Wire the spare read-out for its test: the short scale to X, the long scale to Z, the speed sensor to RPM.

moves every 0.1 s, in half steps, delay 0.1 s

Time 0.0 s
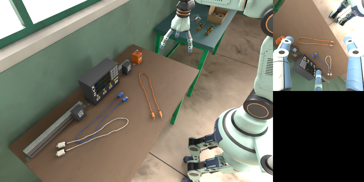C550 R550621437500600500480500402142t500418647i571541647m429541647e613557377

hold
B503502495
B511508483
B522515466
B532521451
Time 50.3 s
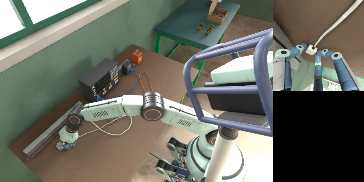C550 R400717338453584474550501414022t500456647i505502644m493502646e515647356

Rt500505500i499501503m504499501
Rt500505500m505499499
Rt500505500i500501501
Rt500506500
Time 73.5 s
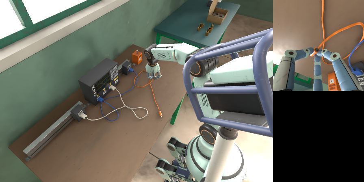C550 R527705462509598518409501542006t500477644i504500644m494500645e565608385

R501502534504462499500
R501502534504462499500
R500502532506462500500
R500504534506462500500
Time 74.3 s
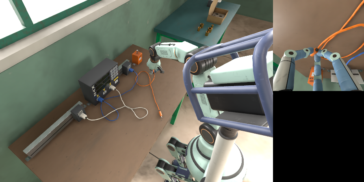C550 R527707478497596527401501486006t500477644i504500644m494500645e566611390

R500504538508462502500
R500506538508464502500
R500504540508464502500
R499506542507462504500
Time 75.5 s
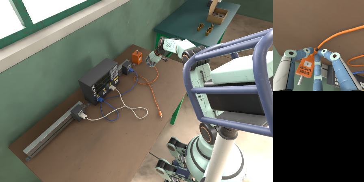C550 R523711503466590527440501420006t500477644i504500645m494500645e568623409

R492506510m528487477
R494502504
R497502503t500519491
hold
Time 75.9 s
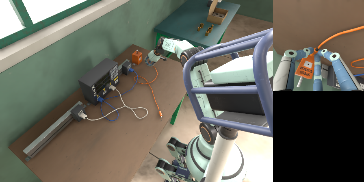C550 R521712506464590526443500418006t500477644i504500645m494500645e568626412

hold
hold
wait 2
R489490501498496499500
R480480502498494499500
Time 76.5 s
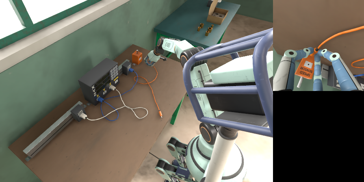C550 R521712506464590526443500418006t500477644i504500645m494500645e568626412

R477478505498494499500
R475478505498494499500
R479488508
R482496509
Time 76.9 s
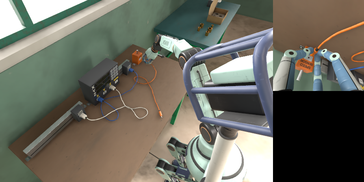C550 R516707507463590523447500415006t500477644i504500645m494500645e566628413

R487500508
R489500507
R492500506
R492500506
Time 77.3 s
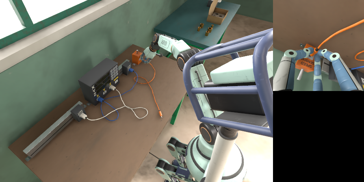C550 R513707509463590522447499415006t500477644i504500645m494500645e565630415

R492500506
R489500507
R487500508
R484500511t500522489i470485473m532486473
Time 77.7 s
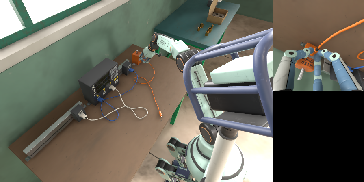C550 R511707510463590522447500415006t500477644i504500645m494500645e564632416

R481500513t500525487i467483468m534484468
R479500512t500527484i464482463m536483463
R484502511
Rt500527485
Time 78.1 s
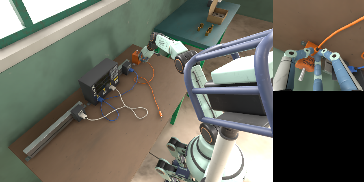C550 R509707511464591522447499415005t500478644i505500645m495500645e563636418

R487500506m535482464
hold
hold
R492500504
R496500499
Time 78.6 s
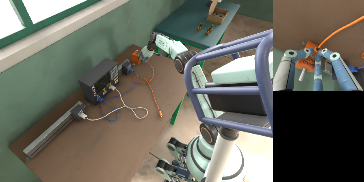C550 R509707511464590522447499415005t500478644i505500645m496500645e563636418

R499500497
R501500496
hold
hold
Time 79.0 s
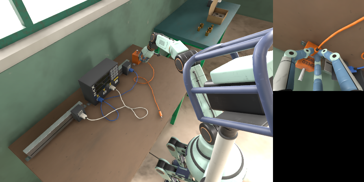C550 R509707511463590523447500415005t500478644i504500645m495500646e564634417

Rt500508495i478489483m522491483
Rt500482500i503503502m498504501
Rt500482499
Rt500482499
Rt500495501m501502500
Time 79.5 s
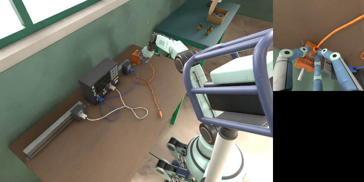C550 R509707511463590523447500415019t500463643i507502647m492503647e564634417

Rt500503503i500501500
Rt500506503
hold
Rt500502501
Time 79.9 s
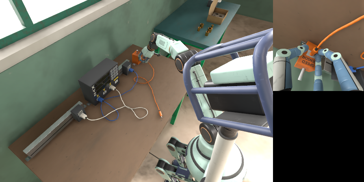C550 R509707511463590523447500415020t500462646i507503647m492504647e564634417

hold
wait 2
R506486489500504500500
R511472478500508500500
R514468465500516500500
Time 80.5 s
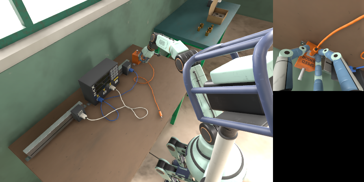C550 R510706510463590523446499416019t500464647i507504647m492504647e564633416

R514476458500528500500
R512480451500534500500
R512484449500536500500
R512488451500538500500
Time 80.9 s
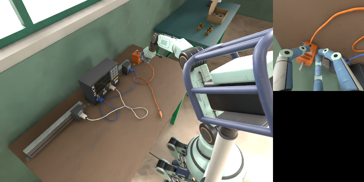C550 R513700501468590530431499427019t500464647i507504647m492504647e565621405

R510490451500538500500
R509492453500538500500
R509494454500538500500
R510496457498538499500
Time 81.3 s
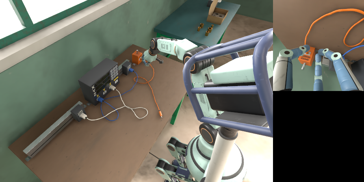C550 R516698490478589539412499453019t500464647i507504647m492504647e566611391

R509496459498538499500
R507498460500540500500
R507498460500540500500
R507498460500538500500
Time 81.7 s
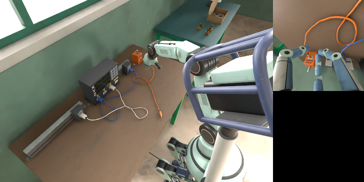C550 R518697482489590543403499476019t500464647i507504647m492504647e567608386

R507500460500538500500
R506498462500540500500
R507498465498540499500
R507498465498540499500
